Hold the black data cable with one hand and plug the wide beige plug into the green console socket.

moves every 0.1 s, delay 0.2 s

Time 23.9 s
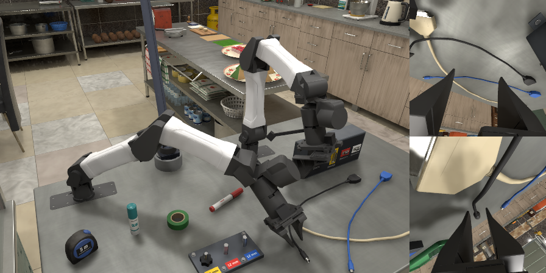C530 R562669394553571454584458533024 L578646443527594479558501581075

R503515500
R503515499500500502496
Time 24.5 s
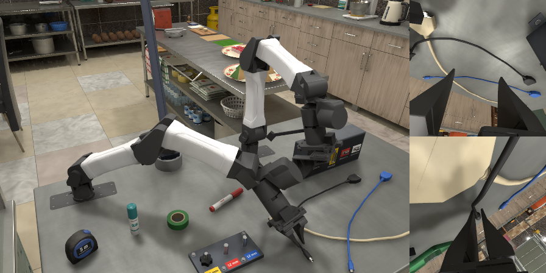C530 R564670394555570454584457534004 L578646443527594479558501581075

hold
hold
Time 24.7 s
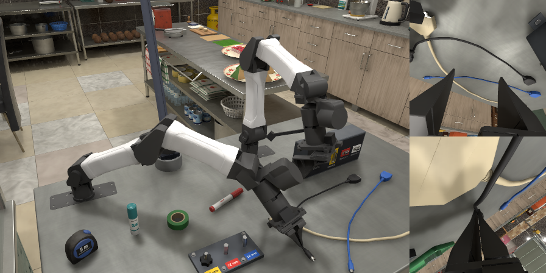C530 R564671394555570454584457534003 L578646443527594479558501581075

hold
R498509499
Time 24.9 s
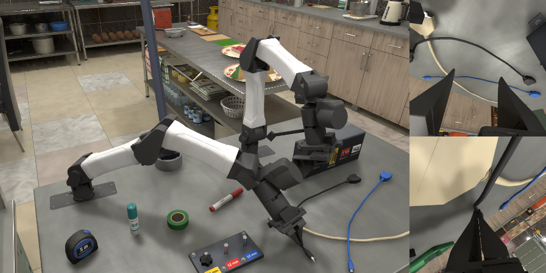C530 R564670394555570454584457534003 L578646443527594479558501581075

R497501498
R497493498502500501500
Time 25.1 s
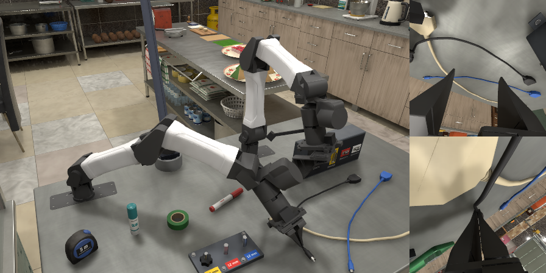C530 R564670394555570454584457533003 L578646443527594479558501581075

R499486495504499499500
R500480493507499496500
